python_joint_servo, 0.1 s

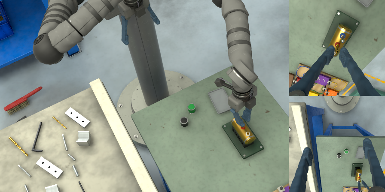R joints 105 33 -71 126 -110 130 -135, 327 -94 353, 0 0 -100, -12 99 0, 124. L joints 90 1 -98 31 -113 95 -165, 737 69 143, 11 -3 -99, -23 97 -5, 13. Camera 1352 -406 1575, -53 13 -84, 47 87 -16
right.servo_j([1.833, 0.572, -1.231, 2.205, -1.918, 2.273, -2.356])
right.gripper.move(0.124)
left.servo_j([1.570, 0.009, -1.716, 0.534, -1.978, 1.663, -2.884])
left.gripper.move(0.013)

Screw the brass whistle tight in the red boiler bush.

left.servo_j([1.636, 0.100, -1.696, 0.724, -2.010, 1.729, -2.815])
left.gripper.move(0.045)
